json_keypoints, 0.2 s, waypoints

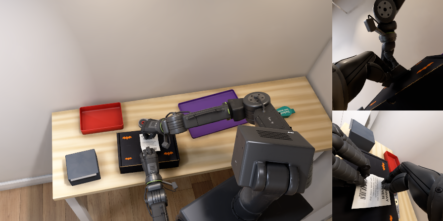R 535 -22 903, 9 6 -99, 81 58 11, 0, tips 12 34 105, 18 42 105, 3 41 105, -10 42 102, -23 44 92. L 470 1 911, 79 -30 -53, -50 19 -85, 0, tips 12 -35 104, 16 -42 105, 2 -43 105, -10 -38 101, -23 -40 92. Base. Camera -7 291 2054, 45 -33 -83, -54 -84 4
{"right": {"points": [524.5, -29.6, 1022.5, 527.1, -28.2, 902.1, 543.2, -16.7, 904.3], "thumb": [12.0, 34.3, 104.5], "index": [18.1, 41.7, 105.4], "middle": [3.4, 41.4, 104.7], "ring": [-10.4, 42.5, 102.4], "little": [-23.4, 43.7, 91.9]}, "left": {"points": [374.4, 36.9, 974.4, 464.6, 3.0, 902.2, 474.6, -0.7, 919.2], "thumb": [12.2, -34.8, 104.3], "index": [16.3, -42.4, 105.3], "middle": [2.3, -43.0, 105.2], "ring": [-9.9, -37.9, 100.8], "little": [-23.1, -39.8, 91.8]}, "base": [0.0, 0.0, 0.000]}

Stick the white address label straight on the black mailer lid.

{"right": {"points": [524.3, -29.4, 1022.3, 526.9, -28.0, 901.9, 543.0, -16.5, 904.1], "thumb": [12.8, 38.2, 102.8], "index": [17.7, 39.0, 104.0], "middle": [3.5, 40.5, 104.1], "ring": [-10.4, 42.8, 102.4]}, "left": {"points": [376.0, 37.6, 974.6, 465.5, 3.1, 901.7, 475.5, -0.8, 918.6], "thumb": [14.4, -53.4, 95.6], "index": [15.9, -30.2, 100.2], "middle": [3.8, -35.6, 101.1], "ring": [-9.9, -37.7, 100.7], "little": [-23.2, -41.2, 91.8]}, "base": [0.1, -0.4, 0.000]}
